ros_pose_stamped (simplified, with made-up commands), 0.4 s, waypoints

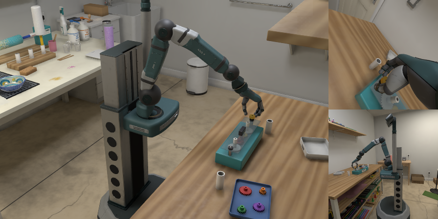R 538 150 116, 0 0 -100, 96 28 0, 30, tips 15 24 124, 24 68 125, 7 70 125. Base. Camera 861 -1313 925, -42 77 -48, 88 48 0
pose: {position: {x: 0.5382, y: 0.1505, z: 0.1163}, orientation: {x: 0.601, y: 0.799, z: 0.000, w: 0.003}}
gripper: {position: 0.0300}
thumb: {thumb_x: 0.0151, thumb_y: 0.0243, thumb_z: 0.1243}
index: {index_x: 0.0239, index_y: 0.0685, index_z: 0.1255}
middle: {middle_x: 0.0069, middle_y: 0.0702, middle_z: 0.1255}
base: {forward: 0.0000, left: 0.0000, turn_left: 0.000}

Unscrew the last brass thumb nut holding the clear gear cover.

pose: {position: {x: 0.5612, y: 0.1414, z: 0.1168}, orientation: {x: 0.615, y: 0.788, z: 0.000, w: 0.000}}
gripper: {position: 0.0291}
thumb: {thumb_x: 0.0146, thumb_y: 0.0248, thumb_z: 0.1241}
index: {index_x: 0.0242, index_y: 0.0690, index_z: 0.1257}
middle: {middle_x: 0.0063, middle_y: 0.0683, middle_z: 0.1252}
